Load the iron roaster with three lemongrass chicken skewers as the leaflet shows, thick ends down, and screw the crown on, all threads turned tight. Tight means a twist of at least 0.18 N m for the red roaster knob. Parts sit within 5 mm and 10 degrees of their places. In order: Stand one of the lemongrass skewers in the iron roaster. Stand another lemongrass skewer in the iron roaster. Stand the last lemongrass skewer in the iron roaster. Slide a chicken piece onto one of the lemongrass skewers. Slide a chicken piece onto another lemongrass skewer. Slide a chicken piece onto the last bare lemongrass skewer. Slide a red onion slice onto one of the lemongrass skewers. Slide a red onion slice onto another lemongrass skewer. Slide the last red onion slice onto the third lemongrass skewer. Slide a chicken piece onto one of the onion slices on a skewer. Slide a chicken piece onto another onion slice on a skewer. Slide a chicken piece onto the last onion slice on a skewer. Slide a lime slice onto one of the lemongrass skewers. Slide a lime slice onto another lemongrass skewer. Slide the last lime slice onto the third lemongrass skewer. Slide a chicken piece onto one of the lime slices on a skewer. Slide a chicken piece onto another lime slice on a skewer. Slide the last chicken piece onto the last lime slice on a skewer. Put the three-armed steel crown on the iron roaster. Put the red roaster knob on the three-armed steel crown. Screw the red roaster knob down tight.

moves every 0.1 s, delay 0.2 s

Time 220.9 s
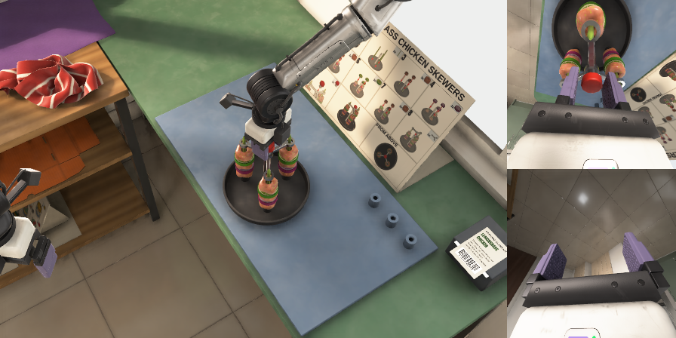C557 R406708338500600500599500488094e348650394 L507758430500600500548500588040e563661461

hold
hold
L500500500500500500485
hold
hold
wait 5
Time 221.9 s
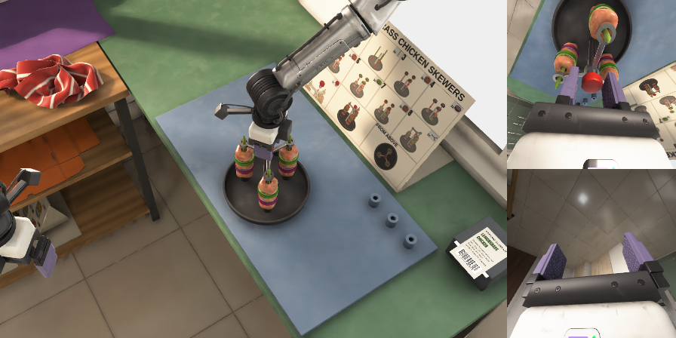C557 R406708338500600500599500488094e348650394 L506758430500600500537500593040e563662461

hold
hold
L500500500500500500492
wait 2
L500500500500523500500
L500500500500545500500
L500500500500556500500
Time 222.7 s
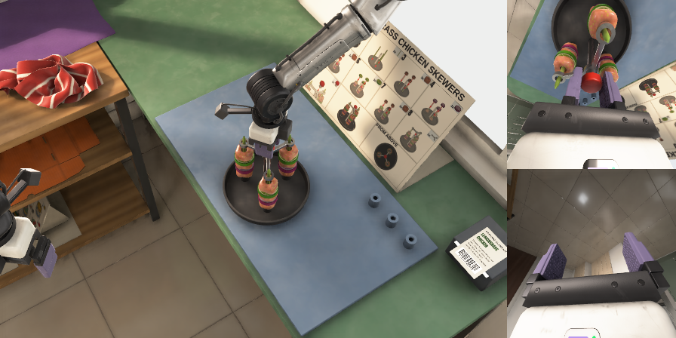C557 R406708338500600500599500488094e348650394 L507758430500600500547500588030e563661461

L500500500500556500500
L500500500500556500500
L500500500500557500500
L500500500500557500500
L500500500500556500500
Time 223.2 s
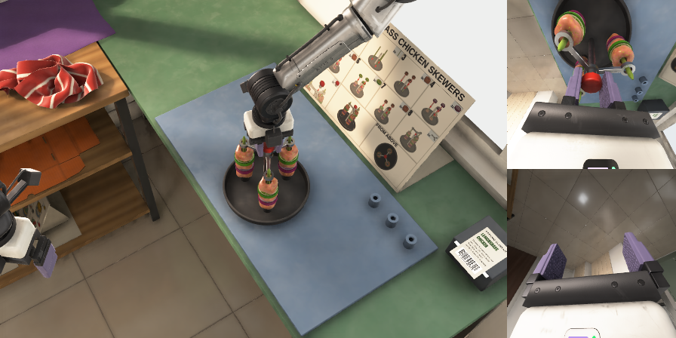C557 R406708338500600500599500488094e348650394 L507758430500600500600500508030e563659457

L500500500500556500500
L500500500500557500500
L500500500500557500500
L500500500500557500500e499496491
L500500500500556500500
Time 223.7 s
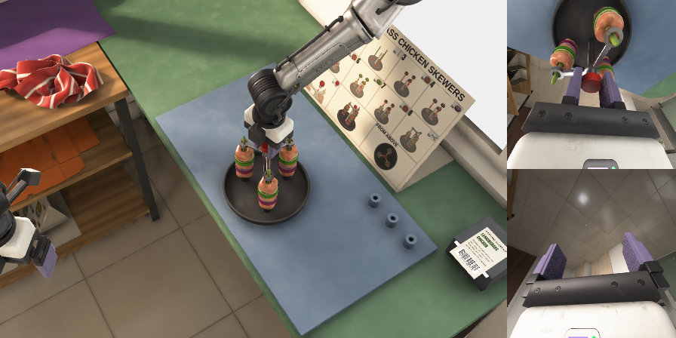C557 R406708338500600500599500488094e348650394 L507758430500600500567500426030e564658454

L500500500500556500500
L500500500500557500500
L500500500500557500500
L500500500500556500500
L500500500500556500500
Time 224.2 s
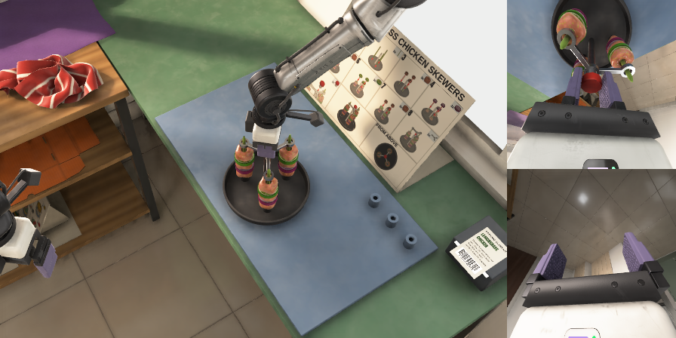C557 R406708338500600500599500488094e348650394 L507758430500600500472500404030e563657451

L500500500500557500500
L500500500500557500500
L500500500500557500500
L500500500500557500500
L500500500500557500500
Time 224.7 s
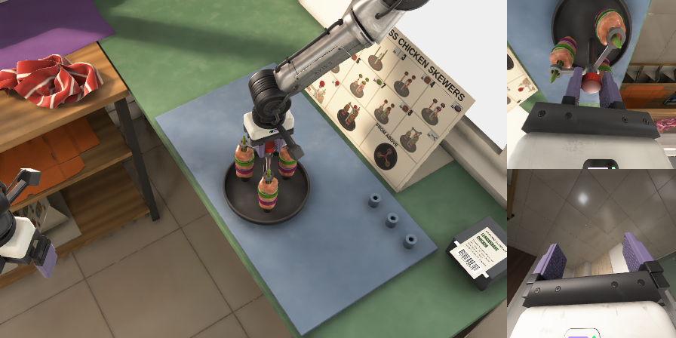C557 R406708338500600500599500488094e348650394 L507758430500600500404500472030e563656448

L500500500500557500500
L500500500500557500500
L500500500500554501500
L500500500500536501500
L500500500500515500500
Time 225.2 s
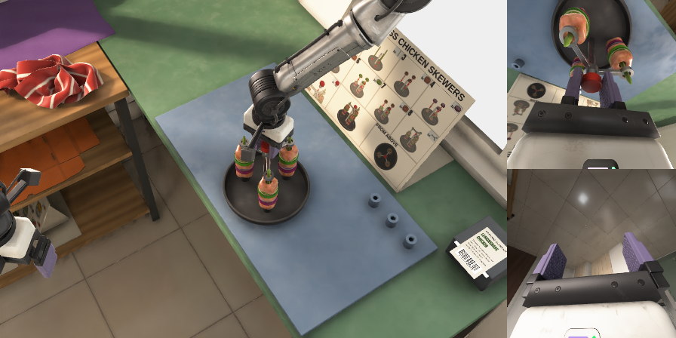C557 R406708338500600500599500488094e348650394 L507758430500600500430500572031e563654445

hold
hold
L500500500500501500516
hold
hold
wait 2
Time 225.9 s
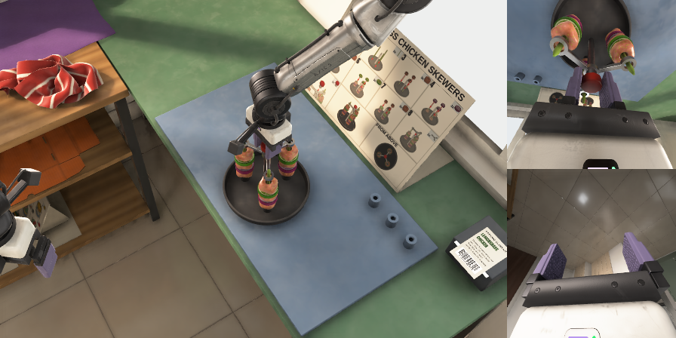C557 R406708338500600500599500488094e348650394 L507758430500600500440499580030e563654445

hold
hold
hold
L500488500500496500524
L500476500500491500500
L501467500500487500500
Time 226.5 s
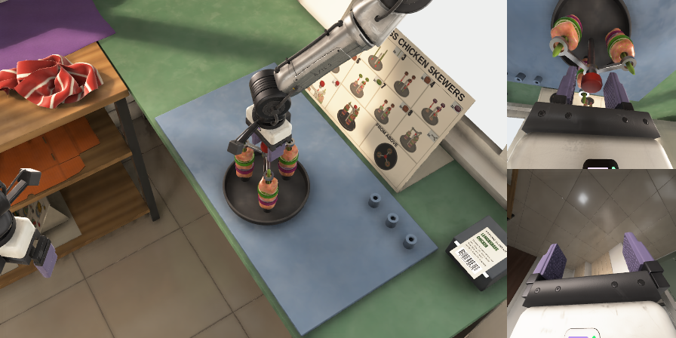C557 R406708338500600500599500488094e348650394 L506758430500600500440499580051e563653446

L500465500500486500500
L500463500500485500500
L500465499500485500500
L500471500500488500500
L500480500500492500500
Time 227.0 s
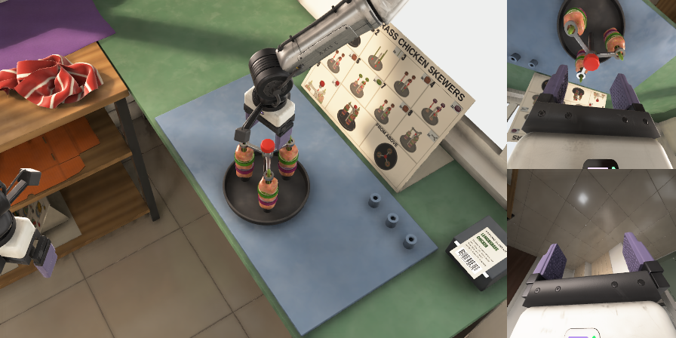C557 R406708338500600500599500488094e348650394 L507740430500600500423500564070e567641450

L499489500500496500500
hold
hold
L500501500
hold
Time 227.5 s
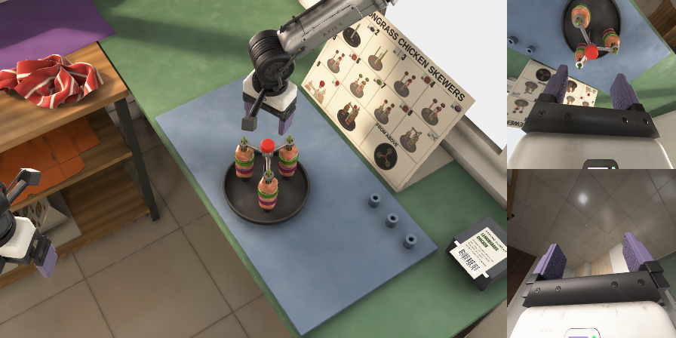C557 R406708338500600500599500488094e348650394 L506733430500600500417500555070e568637452

hold
hold
hold
hold
hold
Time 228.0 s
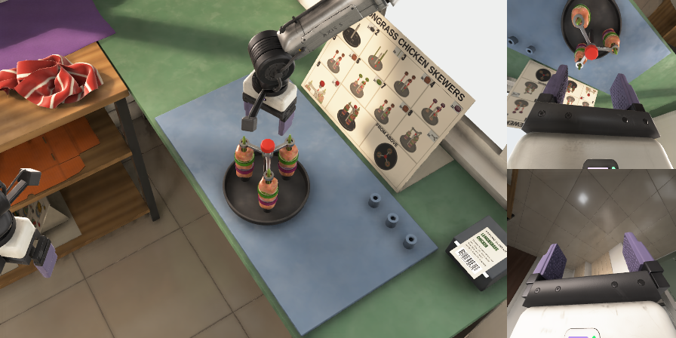C557 R406708338500600500599500488094e348650394 L507733430500600500417500555070e568637452

hold
hold
hold
hold
hold
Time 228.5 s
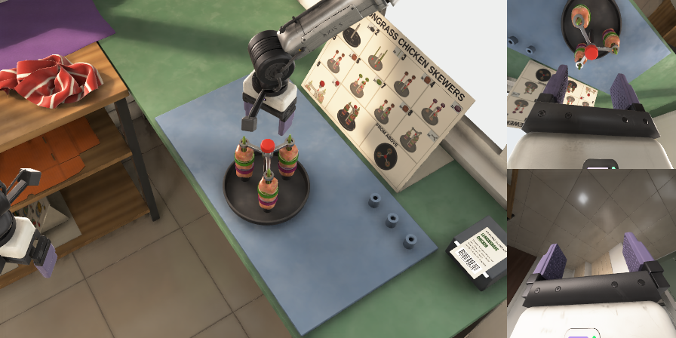C557 R406708338500600500599500488094e348650394 L506733430500600500417500555070e568637452

done
